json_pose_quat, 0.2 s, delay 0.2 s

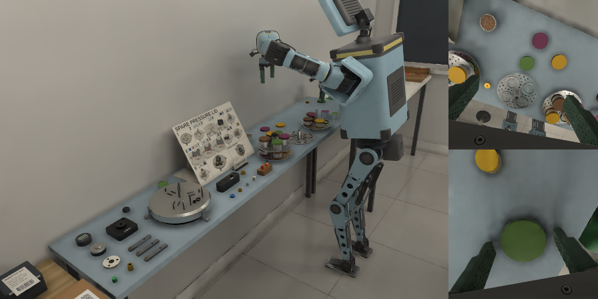R 468 -471 21, 6 4 -100, 56 -83 0, 76. L 472 200 337, 0 0 -100, 14 -99 0, 110. Base. Camera -675 1911 895, 60 -68 -43, -77 -63 -7
{"right": {"position": [0.468, -0.471, 0.021], "rotation": [0.011, -0.955, -0.294, -0.035], "gripper": 0.076}, "left": {"position": [0.472, 0.200, 0.337], "rotation": [0.002, -0.997, -0.073, 0.000], "gripper": 0.110}, "base": [0.000, 0.000, 0.000]}

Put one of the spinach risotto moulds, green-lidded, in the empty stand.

{"right": {"position": [0.468, -0.470, 0.016], "rotation": [0.011, -0.955, -0.294, -0.036]}, "left": {"position": [0.471, 0.200, 0.337]}}
